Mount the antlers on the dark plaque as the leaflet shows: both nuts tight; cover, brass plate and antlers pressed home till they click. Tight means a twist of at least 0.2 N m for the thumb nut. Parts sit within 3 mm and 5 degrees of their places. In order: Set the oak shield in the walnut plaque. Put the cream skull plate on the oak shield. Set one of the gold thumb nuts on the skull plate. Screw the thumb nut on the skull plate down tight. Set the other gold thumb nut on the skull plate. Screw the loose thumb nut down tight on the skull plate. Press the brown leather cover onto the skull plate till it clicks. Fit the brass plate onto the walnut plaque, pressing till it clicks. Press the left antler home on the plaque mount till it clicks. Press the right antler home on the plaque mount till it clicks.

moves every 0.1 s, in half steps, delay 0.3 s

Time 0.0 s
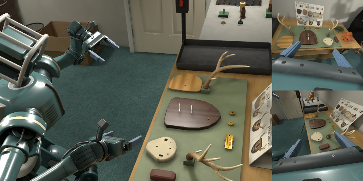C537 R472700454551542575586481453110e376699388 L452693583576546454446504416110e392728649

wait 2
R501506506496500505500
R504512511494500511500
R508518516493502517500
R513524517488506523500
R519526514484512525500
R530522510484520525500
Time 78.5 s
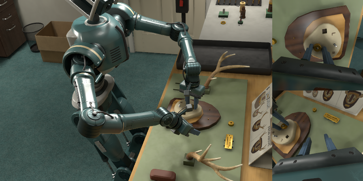C537 R540756514561571535549500413044e444690464 L542760559498600500415499552033e536697633

R600514557500486500500 L504456508497472498500
R600514554500486500500 L516450539486490495500
R594514552500486500500 L530454570473490490500
R581518545498490499500 L540464594462484487500
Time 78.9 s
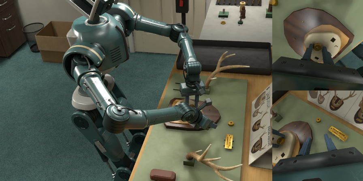C537 R561759525557571541558500418044e465696474 L542759559498600499401498486033e535698634

R563522536500492497500 L544470602460482487500
R536530519 L544474605459482485500
R515532506500498500500 L545472603459482485500
R504520501 L543472604461482486500
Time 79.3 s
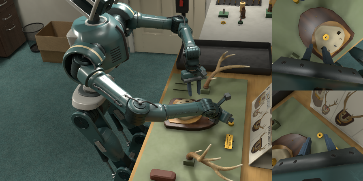C537 R579762534553572546565501424044e482703491 L547750569504599485402501479033e537696656

L542474601462484487500
L539478589467486488500
R500502497 L532480574471488489500
L524486555479490492500
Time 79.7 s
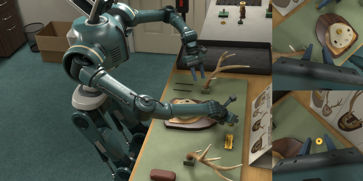C537 R586768538551571548568500426044e487707499 L557743594519587455407501464033e525696690

L519490539485492494500
R500500500 L510494520
hold
L500500500
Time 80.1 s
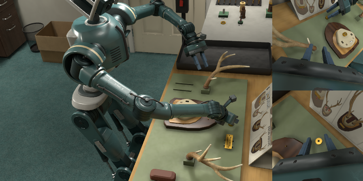C537 R586768538552571547567500426044e487707499 L564739610530574439411500455033e510692708

hold
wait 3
R500512500
R500526500498502499500
R499530502
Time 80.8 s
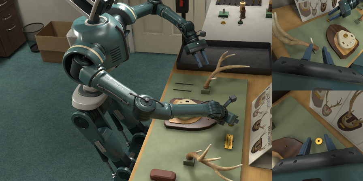C537 R586768538552571547567500426044e487707499 L565738612532571438411500454033e508691710

R500524500500500500500
R501512498
hold
hold
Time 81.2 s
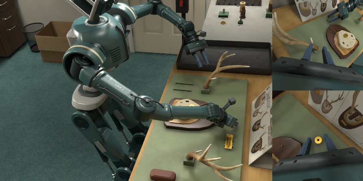C537 R585773538552571546567499426044e487709501 L565738612532571438411500454033e508691710

R499500502500500500460
R500500500500500500460
R500500500500500500460
R500500500
hold
